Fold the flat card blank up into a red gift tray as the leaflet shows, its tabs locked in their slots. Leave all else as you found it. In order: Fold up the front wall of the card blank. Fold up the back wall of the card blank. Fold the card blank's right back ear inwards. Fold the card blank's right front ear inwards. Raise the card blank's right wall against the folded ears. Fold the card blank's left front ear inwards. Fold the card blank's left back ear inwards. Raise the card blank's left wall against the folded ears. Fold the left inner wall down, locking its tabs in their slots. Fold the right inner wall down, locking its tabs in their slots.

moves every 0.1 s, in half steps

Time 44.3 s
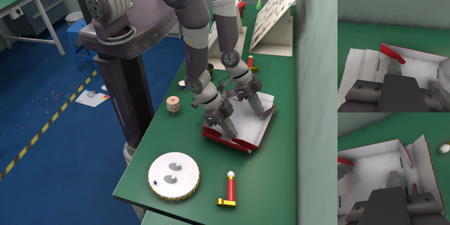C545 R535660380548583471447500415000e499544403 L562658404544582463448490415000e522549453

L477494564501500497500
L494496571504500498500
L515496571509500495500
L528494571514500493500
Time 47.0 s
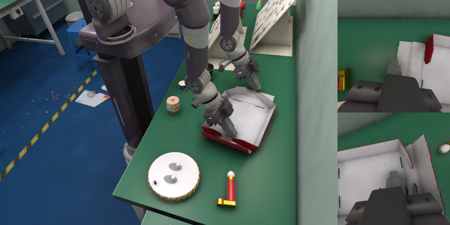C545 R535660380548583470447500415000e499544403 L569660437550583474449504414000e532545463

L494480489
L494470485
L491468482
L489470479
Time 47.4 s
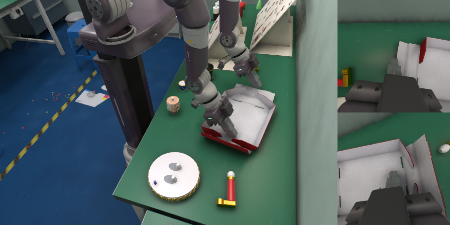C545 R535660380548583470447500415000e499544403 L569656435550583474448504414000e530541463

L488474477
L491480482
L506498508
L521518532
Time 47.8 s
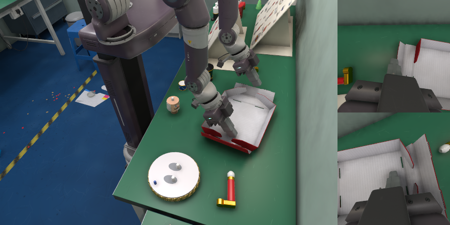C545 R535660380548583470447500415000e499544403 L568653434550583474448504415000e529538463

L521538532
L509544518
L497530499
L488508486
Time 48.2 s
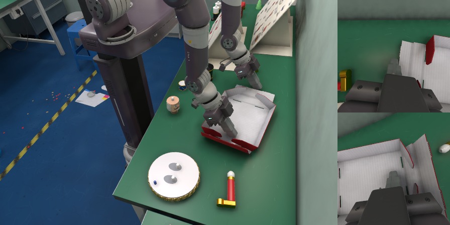C545 R535660380548583470447500415000e499544403 L570660436549583473448503415000e532545464

L486488482
L489476483
L488468481
L485464476
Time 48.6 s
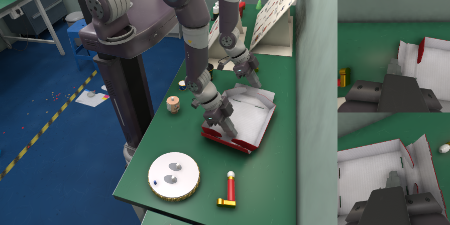C545 R535660380548583470447500415000e499544403 L568655433550583474448504415000e530541463

L483464473
L483464471
L480468465
L478474462
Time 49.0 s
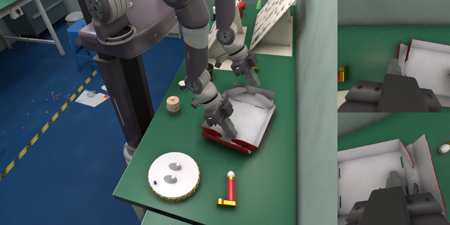C545 R535660380548583470447500415000e499544403 L564649428549583474448504414000e525535461

L476480458
L476486458
L475496457
L475504457
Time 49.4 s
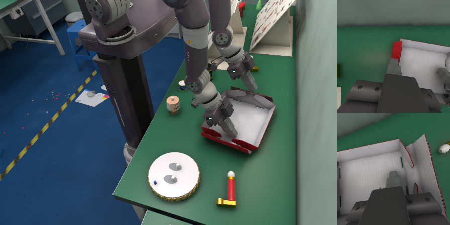C545 R535660380548583470447500415000e499544403 L559646419549583474448504415000e520534457

L477514460
L480518465
L488514477
hold
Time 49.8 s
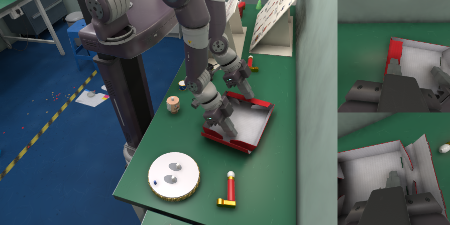C545 R535660380548583471447500415000e499544403 L555649413549583474448504415000e516537453

hold
hold
L500482496
L496464493
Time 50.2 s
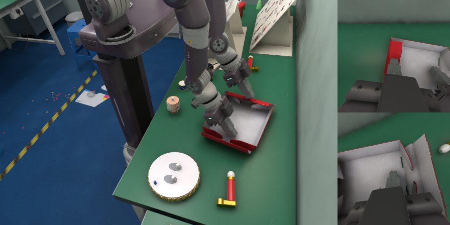C545 R535660380548583470447500415000e499544403 L555646412549583473448503415000e516536453

L494458489
L495466491
L500504496496500502500
L507546501495500503500
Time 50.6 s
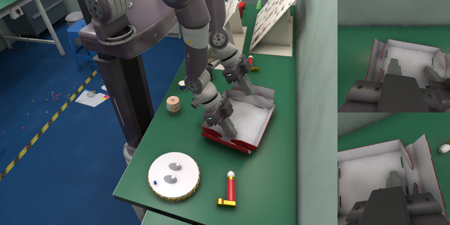C545 R535660380548583470447500415000e499544403 L554644410549583472448502415000e515532454

L506578503
L502582504498500501500
L499562503
L499536503
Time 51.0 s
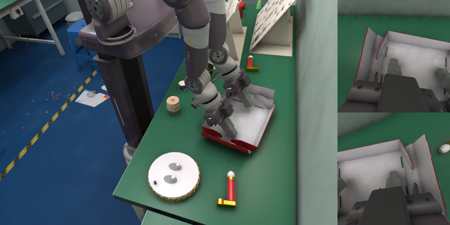C545 R535660380548583471447500415000e499544403 L555658411548583471448501415000e517545452

L499520503
L498514501
L500508500
L500506500
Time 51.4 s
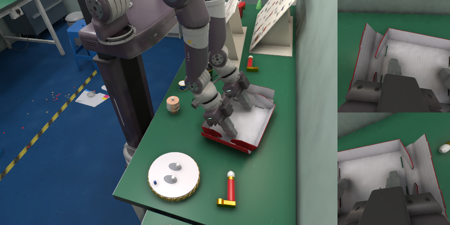C545 R535660380548583470447500415000e499544403 L555660411548583471448500415000e517548451

hold
hold
R499464503 L498506501
R499422503501492502520 L497508504
R499418498502462504500
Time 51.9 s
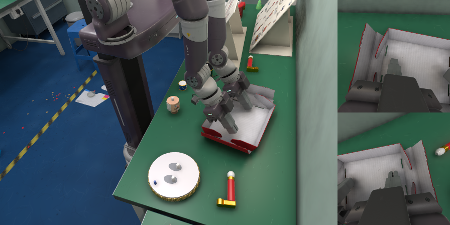C545 R535653381548583472449500414018e497537404 L555660411548583471448500415000e517548451

R491446496504428507522
R487462493505412509500
R485466492505412509500
R483476493502412508527
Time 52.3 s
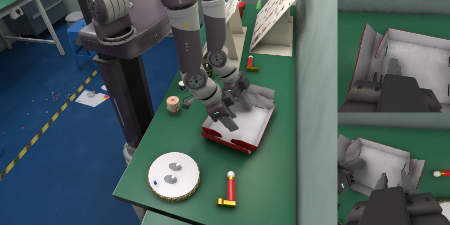C545 R533644379551586501502501400040e489528393 L555660411549582471448500415000e517548451

R483490489499408507500
R485502483497404504527
R482508478496396502500
R479510477496394505500 L499508503
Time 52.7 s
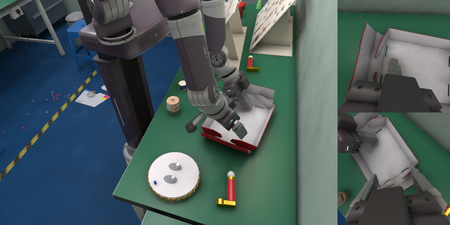C545 R530643376537588531565500424094e489531382 L554660411548583471448500415000e517548451

R482518482496430505500
R489526492496472502500
R496520500
hold
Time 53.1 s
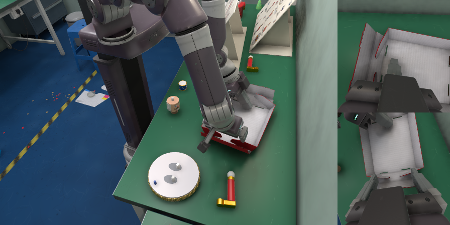C545 R528648373524589539585500448094e491538379 L554660411548583471448500415000e517548451

hold
hold
R499506503
R499512503500500500494
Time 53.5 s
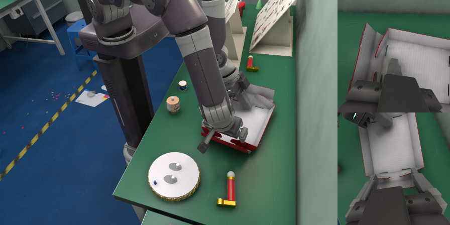C545 R528648373524589538585500448094e491538379 L554660411548583471448500415000e517548451

R499516503
R501516502500500500486
R500516504
R504516507500500500490
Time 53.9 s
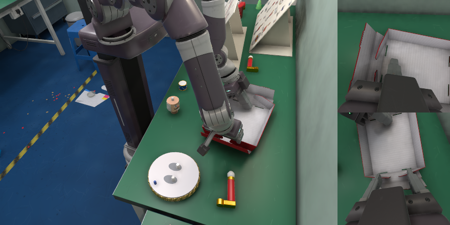C545 R528651373524589539585500448061e491541379 L554660411549582471448500415000e517548451

R507520514
R510520515498500501493
R507522517
R505516513500500500493
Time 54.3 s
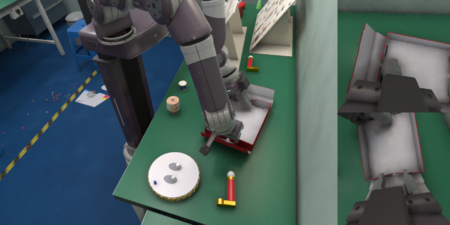C545 R529654375524589539585500448051e493543379 L554660411548583471448500415000e517548451

R503514510
R500512504
hold
hold
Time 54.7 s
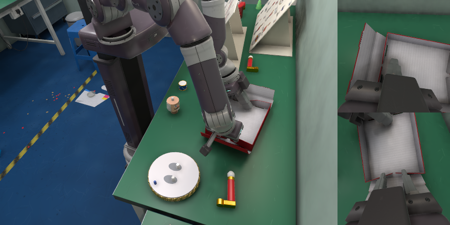C545 R530655376525589539585499448044e493544379 L554660411548582471448500415000e517548451

L499464503
L499422507
L508400528502500499500
L517414559505498497500
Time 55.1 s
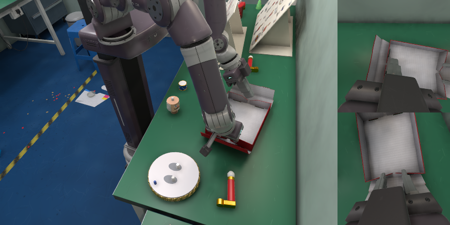C545 R530655376525588540586499448044e493544379 L555645415548583471448501415000e516536455

L532444578505498497500
L543474583
R500510504 L547502582
L544522576
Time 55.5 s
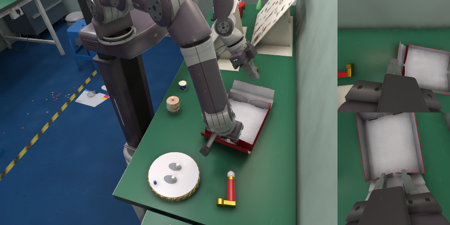C545 R530655376525589539585499448044e493544379 L563641429549583473448503415000e523528464

L530544554
L514552527
L494538492
L477514465
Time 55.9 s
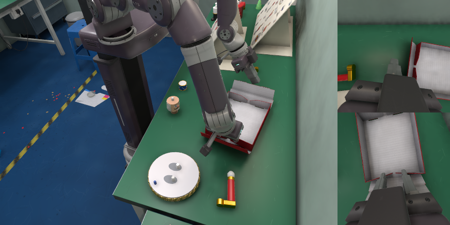C545 R530655376524589539585500448044e493544379 L566650434550583473448503414000e528535465

R499510503 L469494449
L466486448
L469484449
L473486453
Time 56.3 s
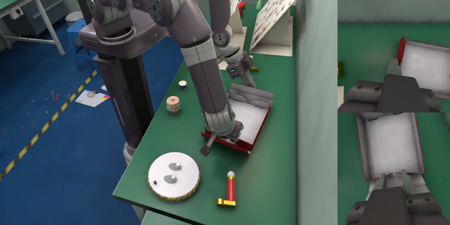C545 R530655376525589539585499448044e493544379 L559648423550583474449504414000e521535459

L476488458498500501500
L479492464496500502518
L487500480495500503500
L496506493496500502532
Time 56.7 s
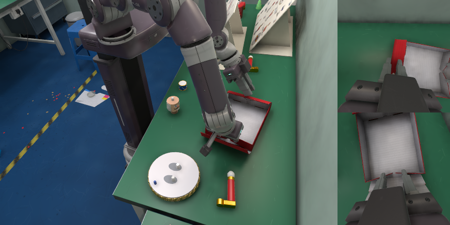C545 R530655376525589539585499448044e493544379 L555647417549583472449501414030e517535456

L501512502500500500500
L503518505505500497500
L505522504511500494500
L503524501516500492500
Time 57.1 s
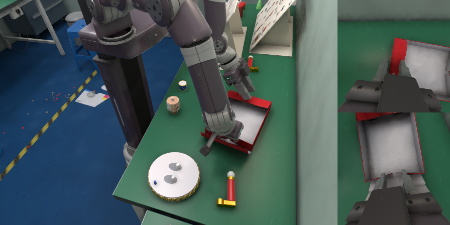C545 R530655376525589539585499448044e493544379 L556650418550583475449505414033e517538455

L500524500517500489500
L498524501515500490500
L499524503511500494500
L502524504
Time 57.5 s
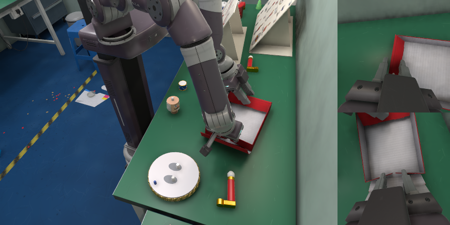C545 R530655376525589539586499448044e493544379 L556656417555582484450517415033e515543450

L502516504
hold
hold
hold
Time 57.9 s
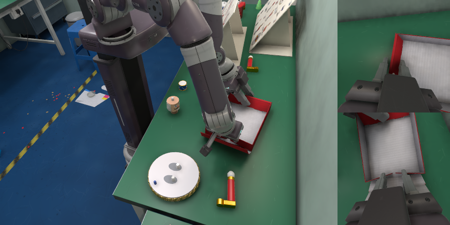C545 R530655376525589539586499448044e493544379 L556657418555582484450517415033e515545450

L500500504491500505492
L501500506484500508500
L502500508489500508492
L501500506496500505492
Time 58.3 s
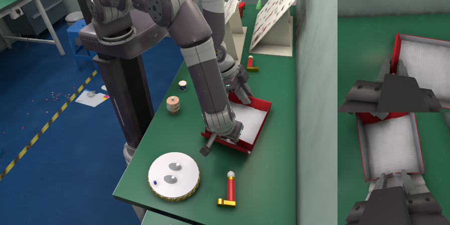C545 R530655376525588540586499448044e493544379 L556657418552583477449509415020e517544452

hold
L501500506500500500492
hold
L501504506502498499493
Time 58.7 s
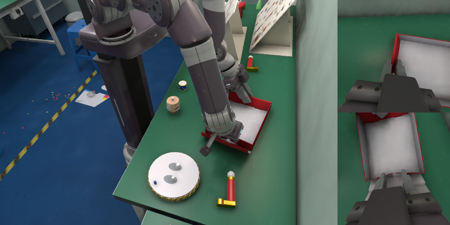C545 R530655376525588540586499448044e493544379 L556657418551583476448508415014e517544453

hold
hold
L500504504502500499495
L500504504502500499495
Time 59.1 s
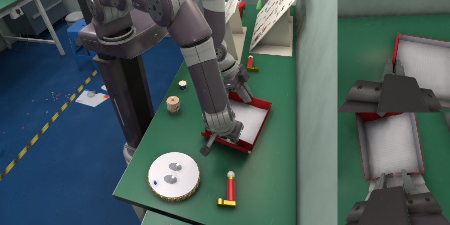C545 R530655376525589539585499448044e493544379 L556657418552583477449508414008e517544453

hold
L498504501502500499497
hold
hold
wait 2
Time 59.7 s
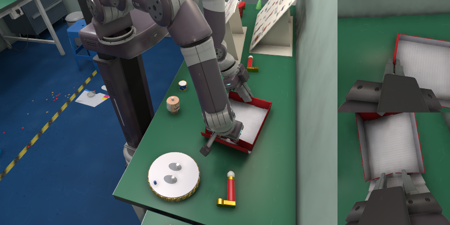C545 R530655376524589539585499448044e493544379 L556657418552582477449509415007e517544453

L500504500496498502500
L500506500491498505500
L498508501
L500510500507500496497
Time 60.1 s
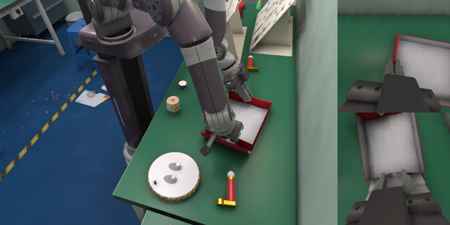C545 R530655376525589539585499448044e493545379 L556657418550582474449505414007e518544454

L500512500521500489500
L500512500527500483500
L500512500527500483500
L503512501527500483497
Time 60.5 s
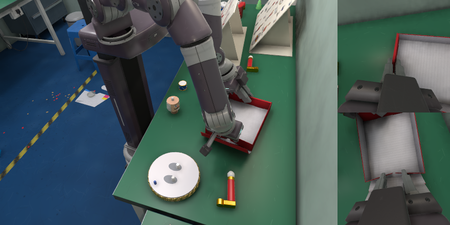C545 R530655376525589539585499448044e493544379 L556657419558581487450523416010e514546449

L501512502522500486500
hold
L501512502504500495495
L501512502502500499495
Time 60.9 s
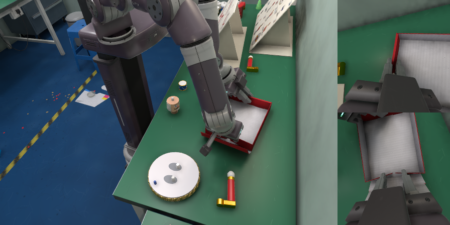C545 R530655376525589539585499448044e493545379 L556657419562578495451533419013e512548447

hold
hold
hold
R501490502499500503503 L500512500491500505500
R503466501499498503500 L500510500481500512500
